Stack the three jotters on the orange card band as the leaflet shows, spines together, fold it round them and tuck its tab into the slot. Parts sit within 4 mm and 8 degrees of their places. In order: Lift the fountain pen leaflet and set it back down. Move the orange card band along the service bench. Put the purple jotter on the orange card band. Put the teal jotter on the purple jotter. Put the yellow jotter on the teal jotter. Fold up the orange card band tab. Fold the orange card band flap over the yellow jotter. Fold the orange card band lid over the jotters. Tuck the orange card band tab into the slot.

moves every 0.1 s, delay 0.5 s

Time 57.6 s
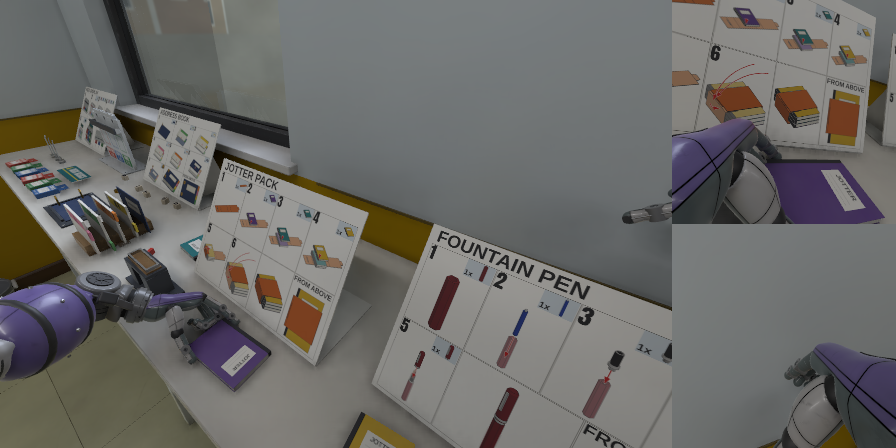C533 R604547336464557574590500544096t515488623i521605624m504606626r488607622e623539220 L440628349563564457443501418060t515504624i515401625m507456574r490459566e400571284 E519533

Lm500500497
L500499500t502459497m500500497r500500497
L500490500
L502479500m500500497r500499497e488485497
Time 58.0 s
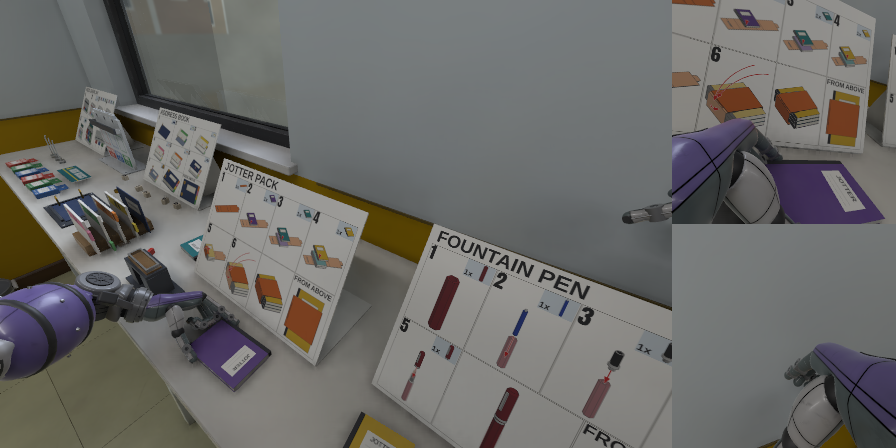C533 R604547336464557574590500544096t515488623i521605624m504606626r488607622e623539220 L440628350564564457443502418057t515502625i516404626m507456570r490459562e400571284 E519533

L508466502
L517459505m500500497r500499498
L525454507
L530453509
L533452509m500499499r500499499
L533454509
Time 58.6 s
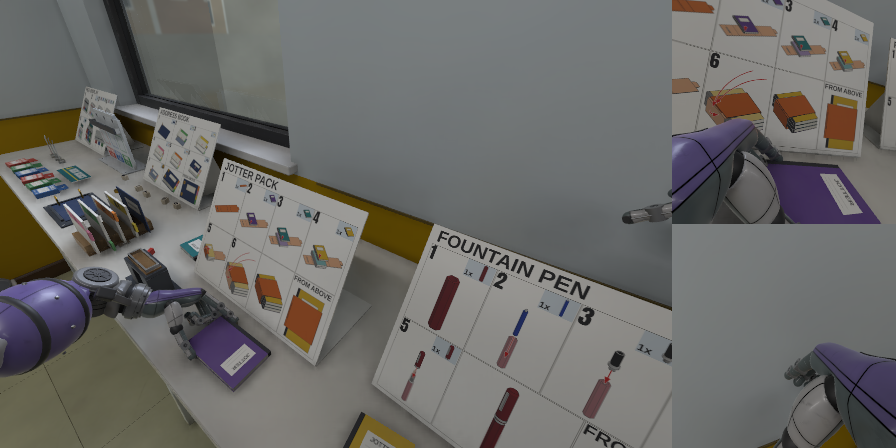C533 R604547336464558574590500544096t515488623i521605624m504606626r488607622e623539220 L441624349563564457443501418057t515502625i515404626m507456566r490459558e397569284 E519533

L532453509
L530455508
L524465506e505491511
L517476504
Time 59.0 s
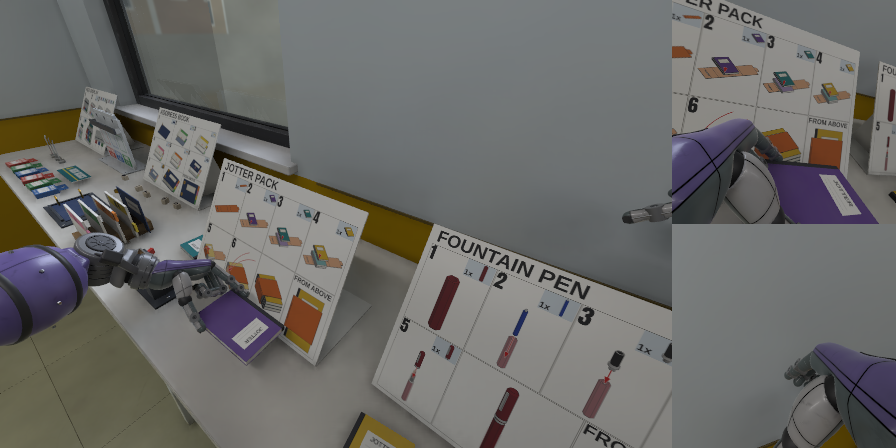C533 R604546336464557574590500544096t515488623i521605624m504606626r488607622e623539220 L450606352563565457443501418057t515502625i515404626m507456563r490458556e393560283 E519533

L509486502
L503495501
hold
hold
